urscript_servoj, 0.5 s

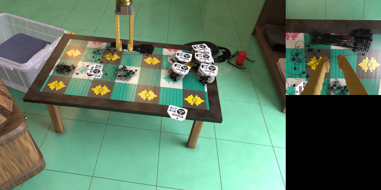R joints 5 64 104 -2 12 -57, 827 -72 53, 0 -1 -100, 81 -59 0, 27. Camera 237 -897 737, 47 53 -71, 78 -63 4
servoj([0.0863, 1.1164, 1.8166, -0.0327, 0.2114, -0.9926])
rq_move(206)

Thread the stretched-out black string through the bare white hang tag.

servoj([0.0786, 1.1266, 1.8126, 0.0002, 0.2013, -1.0165])
